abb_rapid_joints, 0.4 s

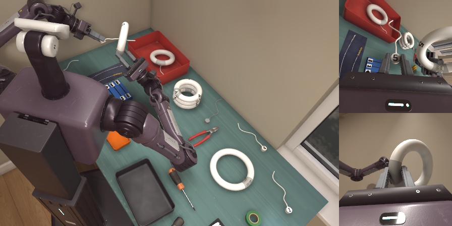R joints 3 42 -26 117 -2 50 -139, 434 -58 336, 17 75 64, 91 -37 19, 29. L joints 66 54 -48 106 -64 15 -58, 535 78 294, 25 -78 -57, -45 -62 65, 24. Torso joints 694. Base. Camera -386 -398 1134, 58 7 -81, 23 -97 8
T_ROB_R: MoveAbsJ [3.0,42.4,-26.2,116.7,-2.2,49.6,-139.2], vmax, fine, tool0;
T_ROB_R: g_MoveTo 29.4;
T_ROB_L: MoveAbsJ [66.1,54.2,-48.3,106.3,-63.5,14.7,-57.9], vmax, fine, tool0;
T_ROB_L: g_MoveTo 23.6;
Set_torso [694.1];
Set_base [0.0,0.0,0.0];

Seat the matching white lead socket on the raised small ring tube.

T_ROB_R: MoveAbsJ [-1.5,40.6,-26.1,121.4,0.8,45.8,-140.0], vmax, fine, tool0;
T_ROB_R: g_MoveTo 0.0;
T_ROB_L: MoveAbsJ [61.0,60.4,-36.8,119.2,-59.6,24.5,-39.2], vmax, fine, tool0;
T_ROB_L: g_MoveTo 0.0;
Set_base [0.0,-0.1,0.0];
